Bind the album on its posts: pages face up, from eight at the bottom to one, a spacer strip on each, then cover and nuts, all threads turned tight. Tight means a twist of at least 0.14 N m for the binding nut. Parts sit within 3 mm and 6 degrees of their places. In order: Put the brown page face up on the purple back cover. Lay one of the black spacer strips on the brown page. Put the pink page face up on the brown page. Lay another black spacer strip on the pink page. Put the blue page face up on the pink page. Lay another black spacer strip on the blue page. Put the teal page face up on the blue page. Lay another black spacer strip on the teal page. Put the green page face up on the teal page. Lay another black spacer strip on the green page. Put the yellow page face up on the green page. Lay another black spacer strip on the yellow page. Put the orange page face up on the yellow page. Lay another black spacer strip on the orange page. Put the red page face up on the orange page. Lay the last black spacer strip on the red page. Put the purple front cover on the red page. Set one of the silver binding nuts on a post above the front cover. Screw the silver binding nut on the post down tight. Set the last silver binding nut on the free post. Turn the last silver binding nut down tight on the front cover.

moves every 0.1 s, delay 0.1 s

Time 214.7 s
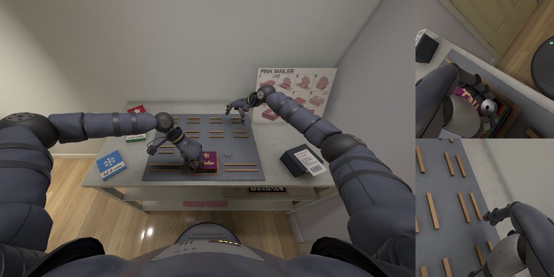C552 R540636387499600501429499571096t515491624i524602626m506602625r490540566l479539559e597586302 L486640320500600500414500550019t516471624i524437626m506437625r490459558l478459552e400567302 E500552

L501500499500554500500e542501521
L501500499500554500500
L500500500500554500500t498492498m500501499r500499499l500499500e545496517
L501500500500554500500
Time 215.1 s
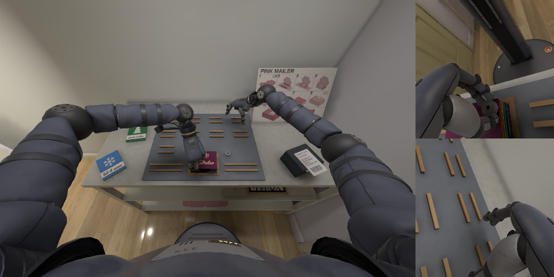C552 R540635387499600501429499571096t515491624i524602626m506602625r490540566l479539559e597586302 L486640320500600500475500597019t517472625i524438626m506438625r490459558l478459552e418568311 E500552

L501500500501554500500e537492510
L501500499501553501500
L501500499501553501500
L501500500501543500500e521490504
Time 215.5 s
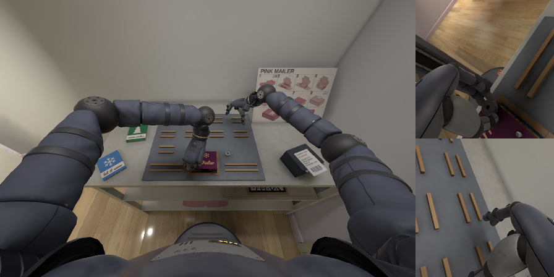C552 R540636387499600501429499571096t515491624i524602626m506602625r490540566l479539559e597586302 L486640320501600499551500586019t516471624i524437626m506437625r490458557l478458552e433566316 E500552

L501500500501528500500
L500500499501515500500
Lt497494498
hold
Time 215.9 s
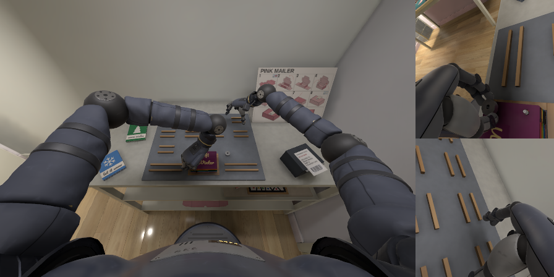C552 R540635387499600501429499571096t515491624i524602626m506602625r490540566l479539559e597586302 L486640320500600499584500555019t516471624i524437626m506437625r490458557l478458552e439562317 E500552

hold
L501500500
Lt499497500i500502500m500501500
L501500500500499500500t500501500i500499500m500499500
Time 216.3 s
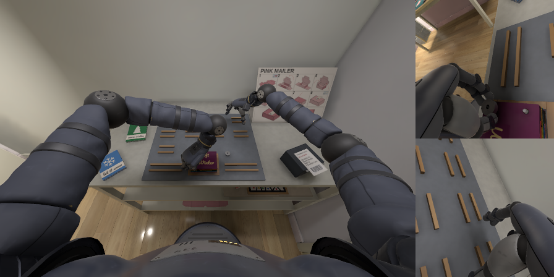C552 R540635387499600501429499571096t515491624i524602626m506602625r490540566l479539559e597586302 L486640320500600500584500554019t515471624i524437626m506437625r490458557l478458552e439562317 E500552

L500500500500490500500t500502500i500498500m500498500
L500500500500479500500t500503500i500497500m500497500
L500500500501465500500t500504500i500497500m500496500
L499500500501453500500i500497500e478509496
